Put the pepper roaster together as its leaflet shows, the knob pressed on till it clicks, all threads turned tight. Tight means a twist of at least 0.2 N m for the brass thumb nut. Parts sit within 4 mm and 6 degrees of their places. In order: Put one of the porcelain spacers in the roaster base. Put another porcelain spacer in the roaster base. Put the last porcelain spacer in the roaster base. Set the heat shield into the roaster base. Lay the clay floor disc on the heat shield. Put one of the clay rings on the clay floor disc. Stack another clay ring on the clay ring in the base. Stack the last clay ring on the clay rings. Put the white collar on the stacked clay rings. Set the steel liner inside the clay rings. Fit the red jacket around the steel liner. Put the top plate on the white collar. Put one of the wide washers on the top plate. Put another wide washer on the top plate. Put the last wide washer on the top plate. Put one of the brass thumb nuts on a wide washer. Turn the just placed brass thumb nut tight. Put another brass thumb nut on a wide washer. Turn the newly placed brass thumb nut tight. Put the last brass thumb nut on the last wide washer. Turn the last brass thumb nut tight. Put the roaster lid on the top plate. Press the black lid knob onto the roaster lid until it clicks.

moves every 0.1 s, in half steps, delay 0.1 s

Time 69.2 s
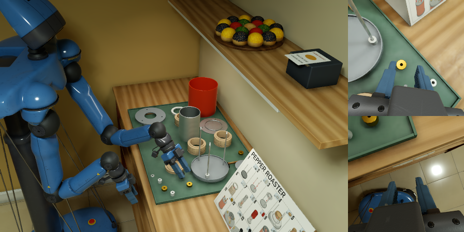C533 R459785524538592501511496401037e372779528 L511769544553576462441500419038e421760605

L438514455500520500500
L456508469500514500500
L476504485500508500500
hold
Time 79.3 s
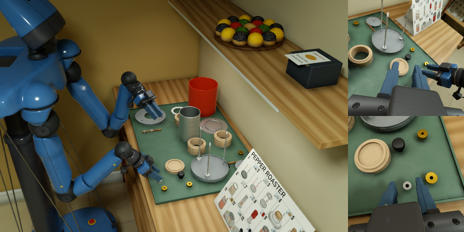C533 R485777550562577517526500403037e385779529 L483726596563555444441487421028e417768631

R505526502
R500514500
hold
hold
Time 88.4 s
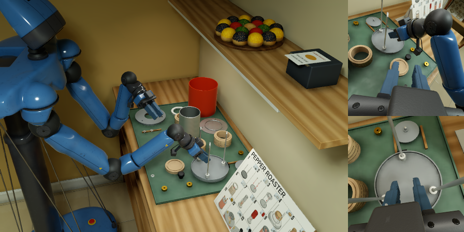C533 R536765569563576517526500403028e434758542 L483726596563555444441487421028e417768631

R396506472
R396508472499500503500
R395508475
R395508475
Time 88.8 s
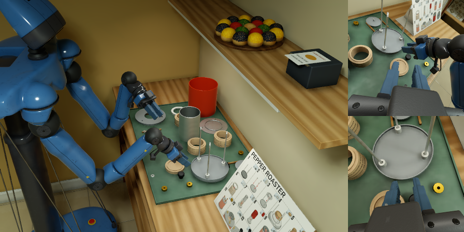C533 R513767563563576517526500403035e417770537 L483726596562555444441487421028e417768631

R396510474499500503500
R402510476500500504500
R421508480
R443506486
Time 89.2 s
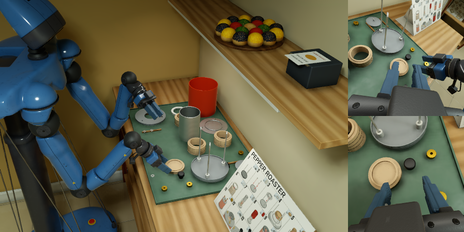C533 R491768557562576517526500403062e399776533 L483726596563555444441487421028e417768631

R471504493
hold
R500500500
hold
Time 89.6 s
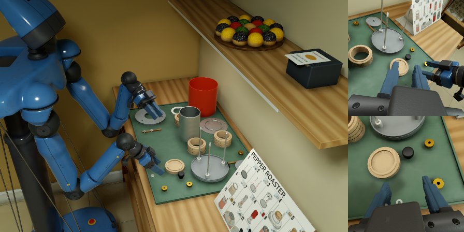C533 R486769556562577517526500403062e392778531 L483726596563555444441487421028e417768631

hold
B501502506
B503506516
B504512527
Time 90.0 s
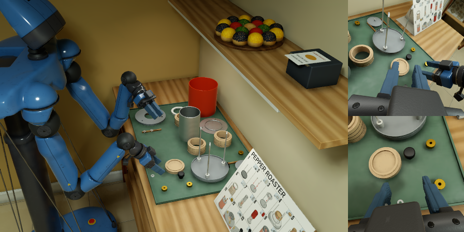C533 R486769558562577518527500404062e393778532 L483726598563555445442487420028e417768632

B505517537
B507521547
B508524557
B509527563
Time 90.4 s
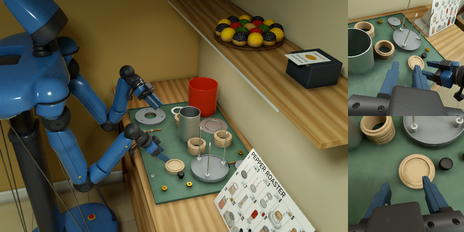C533 R490769583559577525539500408062e400778543 L482726622570555454452487413028e413768645

B509530569
B509532573
B509533576
B510533577
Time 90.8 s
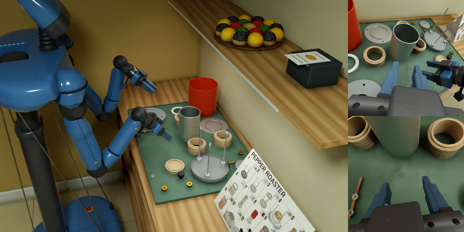C533 R490769625552577537558500419062e410778566 L473726662578555470472487405028e401768669

B510533576
B510532573
B509530569
B508527564
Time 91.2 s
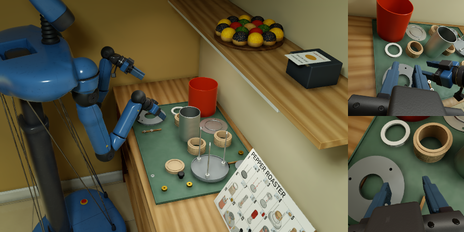C533 R479769670542577548575500434062e415778594 L455726702583555488495487401028e383768692

B507524557
B507520548
B506516538
B504511527
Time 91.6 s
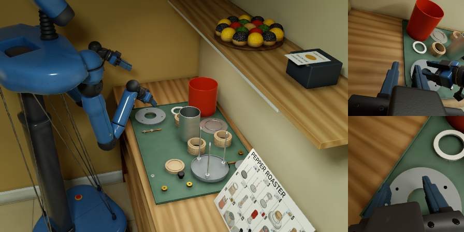C533 R465769700534577554585500447062e414778615 L435726727584554502511486402028e365768706

B502507517
hold
hold
hold
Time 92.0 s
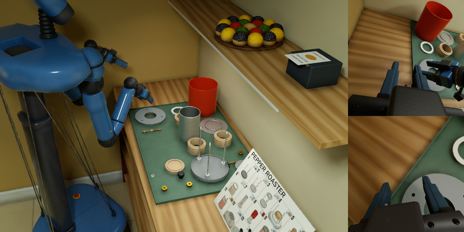C533 R461769706531577556587500451062e413778622 L430726732584554506515486402028e359768710

hold
hold
hold
hold
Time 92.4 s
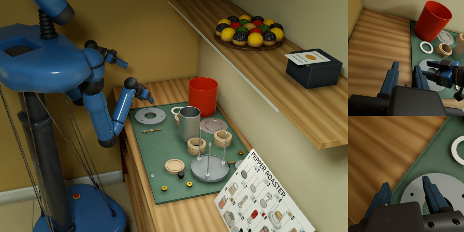C533 R461769706531577556587500451062e413778622 L430726732584555506515487402028e359768710

hold
hold
R513480514495506494500
R528460529488510488500
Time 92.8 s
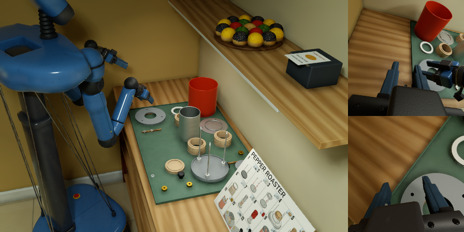C533 R461769706532577555587499450062e413778622 L430726732584555506515487402028e359768710

R543442542485514485500
R555434545482516484500
R569436533483514486500
R581444514488510488500
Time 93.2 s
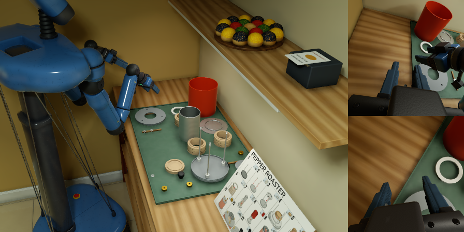C533 R472756715546578542580483443062e421772641 L430726732584555506516487402028e359768710

R591452492491506491500
R596462475495504494500
R597468461496502495500
R595474453496500495500
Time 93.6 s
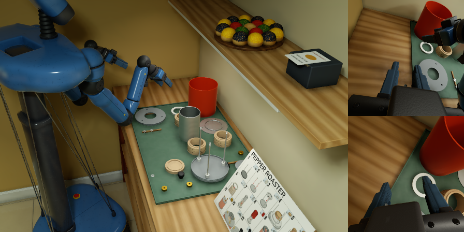C533 R492746713553578534576475440062e433764651 L430726732584554506515487402028e359768710

R588480441
R581484431498500496500
R573494424497500497500
R569506419496500500500
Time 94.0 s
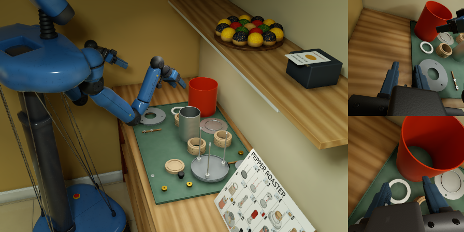C533 R512742699554577533576472441062e444761648 L430726732584555506515487402028e359768710

R569524423492498506500
R571538433489496514500
R573548443486494517500
R576552449485494520500
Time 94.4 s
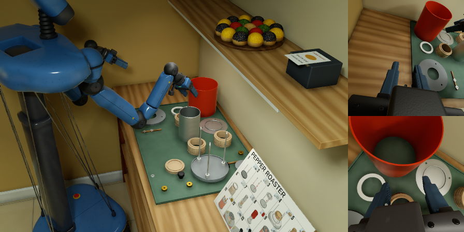C533 R527748683548583529579473445062e453760639 L430726732584554506515487402028e359768710

R578550454482494523500
R579546461481494526500
R571540468480496529500
R561538471478496529500
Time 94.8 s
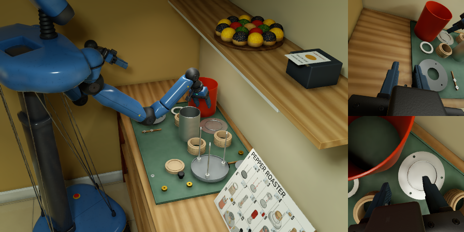C533 R545760673529594518586482453062e465751636 L430726732584555506515487402028e359768710

R551542471480496529500
R539550470482496528500
R530550474485496524500
R521540478487498519500
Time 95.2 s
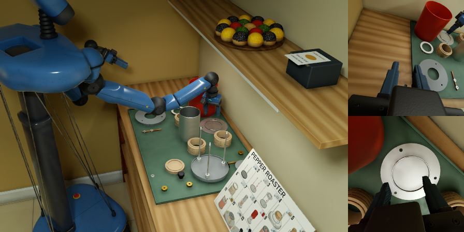C533 R555770667507600505590496457062e478736637 L430726732584555506515487402028e359768710

R510522487
R503506497498500501500
hold
hold
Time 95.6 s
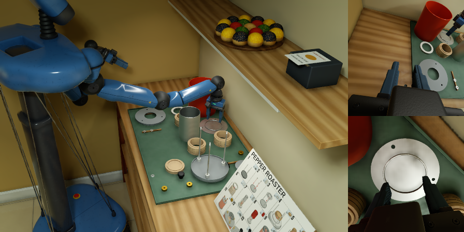C533 R557775664500600500591500458062e483728637 L430726732584555506515487402028e359768710

hold
hold
R499500503
hold
R499500503
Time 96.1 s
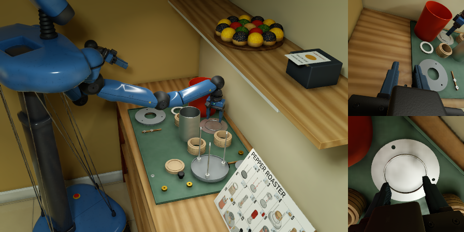C533 R557775664500600500591500458062e483728637 L430726732584555506515487402028e359768710

hold
hold
hold
R500520500
R498542501498500501500
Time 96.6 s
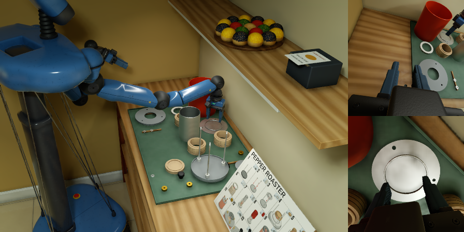C533 R557775665500600500591500458062e483728637 L430726732584555506515487402028e359768710

R497548499
R500540500500500500514
R500522500
hold
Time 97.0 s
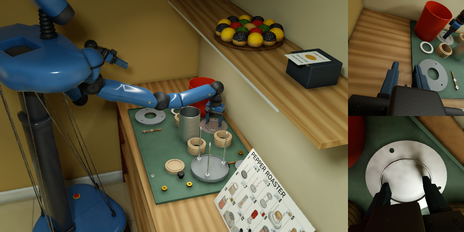C533 R557784665500600499591500458062e482728637 L430726732584555506515487402028e359768710

hold
R499500498
hold
hold
hold
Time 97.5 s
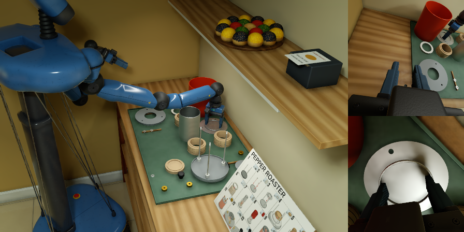C533 R557785665500600500591500458073e482729637 L430726732584555506515487402028e359768710

R499478498
R500454496497500499500
R503436483488500492500
R504432470480500485500
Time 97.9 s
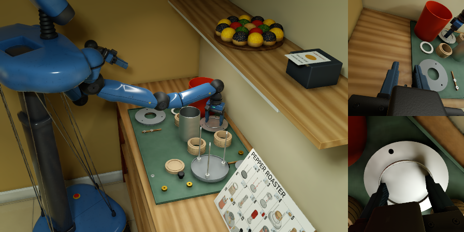C533 R557779664501600498591498458073e482729637 L430726732584555506515487402028e359768710

R505440456474500481500
R507448442470502481500
R506454436469502479500
R506456434469500479500
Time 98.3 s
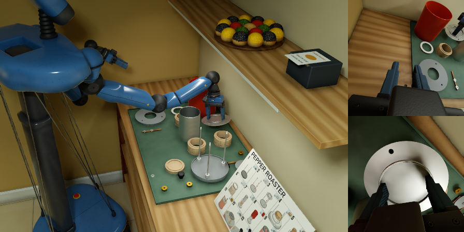C533 R559766653515596477589477460073e479733638 L430726732584555506515487402028e359768710

R502456431469500479500
R498452431469502479500
R490448428467504480500
R482446425466504482500
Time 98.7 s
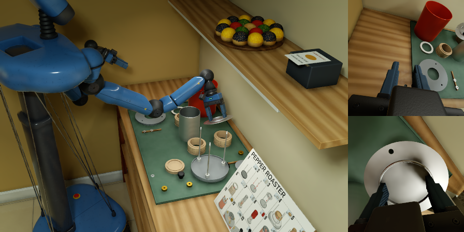C533 R559756638530585456583454467073e475740637 L430726732584555506515487402028e359768710

R469444422465504485500
R459442418465506485500
R446442419466508487500
R436444421469510490500
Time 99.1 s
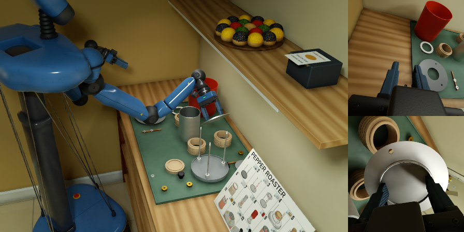C533 R551744621537567435575438478073e469748634 L430726732584555506515487402028e359768710

R430444426470512491500
R425444430472512495500
R422444434474514496500
R420444437477516497500
